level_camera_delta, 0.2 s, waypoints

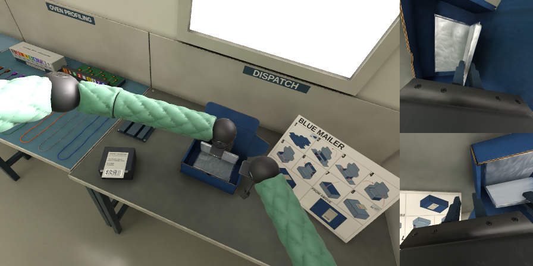R 294 693 428, 19 86 47, -93 0 37, 28. L 172 692 533, 15 92 36, 35 -39 85, 12. Base. Camera 808, 10 74 66, 99 -13 0

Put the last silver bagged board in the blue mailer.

R500500500 L500503501500500500515 B500500500
